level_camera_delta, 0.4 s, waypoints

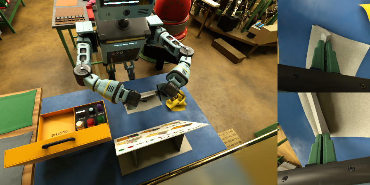R -30 759 500, -17 86 49, 26 52 -81, 2. L 178 757 573, -17 85 50, 28 53 -80, 2. Base. Camera 812, 5 80 60, 100 -6 0

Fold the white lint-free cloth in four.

R506526478507500502498 L508526478507500503499 B500500500
